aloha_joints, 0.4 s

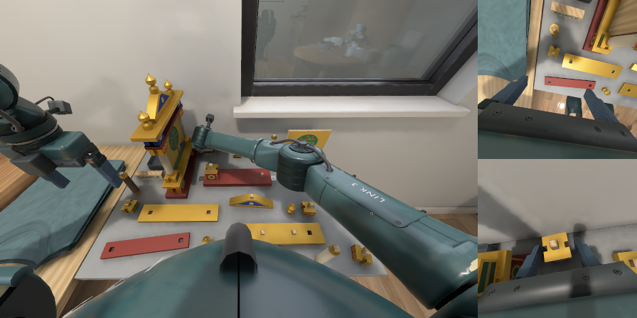R joints 72 -16 -92 39 -144 56 69, 645 125 32, 68 6 -73, 9 -100 0, 62. L joints 120 83 -105 129 -77 99 -133, 319 329 206, 0 0 -100, 0 -100 0, 110. Torso joints 302. Base. Head 0 46. Camera 110 0 491, 70 0 -72, 0 -100 0
[2.102, 1.440, -1.837, 2.259, -1.352, 1.728, -2.313, 1.00, 1.260, -0.281, -1.609, 0.689, -2.507, 0.984, 1.196, 0.57, 0.302, 0.000, 0.000, 0.000, -0.001, 0.798]

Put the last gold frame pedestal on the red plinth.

[2.102, 1.440, -1.838, 2.258, -1.352, 1.727, -2.313, 1.00, 1.256, -0.284, -1.611, 0.682, -2.509, 0.978, 1.195, 0.30, 0.302, 0.000, 0.000, 0.000, -0.001, 0.798]
